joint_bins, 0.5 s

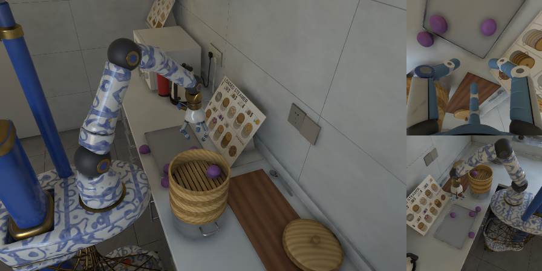R joints -33 26 -11 106 4 46 21, 482 181 190, 6 -1 -100, 100 0 6, 61, tips 0 -39 146, 33 19 147, -33 19 147. Torso joints 580. Base. Camera 121 -741 968, 31 72 -62, 93 -37 3

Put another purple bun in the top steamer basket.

119 187 138 85 136 121 144 109 128 128 128 128 128 128 128 128 128 128 128 128 128
